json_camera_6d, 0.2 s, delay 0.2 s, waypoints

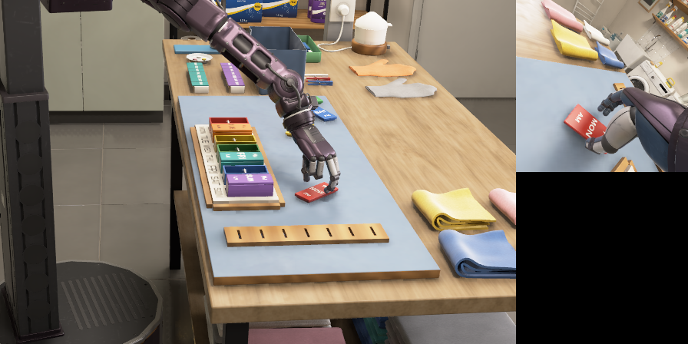R 122 20 1740, -5 91 41, 69 33 -64, 48, tips 12 9 104, 20 69 105, 6 69 105, -8 34 56, -18 33 50. Base. Camera 773, 5 -91 -41
{"arm": {"position": [0.122, 0.020, 1.740], "rotation": [0.719, -0.249, 0.649, 0.693, 0.329, -0.642], "gripper": 0.048, "thumb": [0.012, 0.009, 0.104], "index": [0.020, 0.069, 0.105], "middle": [0.006, 0.069, 0.105], "ring": [-0.008, 0.034, 0.056], "little": [-0.018, 0.033, 0.050]}, "base": [0.000, 0.000, 0.000]}

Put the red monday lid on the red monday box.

{"arm": {"position": [0.121, 0.039, 1.748], "rotation": [0.727, -0.245, 0.642, 0.685, 0.338, -0.646], "gripper": 0.047, "thumb": [0.013, 0.009, 0.104], "index": [0.020, 0.070, 0.105], "middle": [0.006, 0.070, 0.105], "ring": [-0.009, 0.034, 0.055], "little": [-0.018, 0.033, 0.050]}, "base": [0.000, 0.001, 0.000]}
